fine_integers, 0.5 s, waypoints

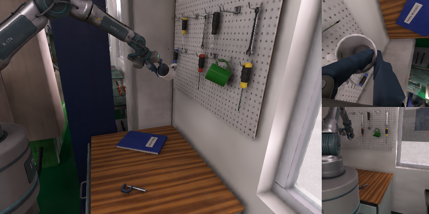R 839 204 539, 64 24 -72, -61 74 -29, 6. Camera 305 -793 757, 45 82 -35, 88 -48 1
83876,20389,53929,-9278,21936,-381,577

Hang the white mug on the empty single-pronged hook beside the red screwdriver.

87344,22495,59875,-14252,18310,-3919,0
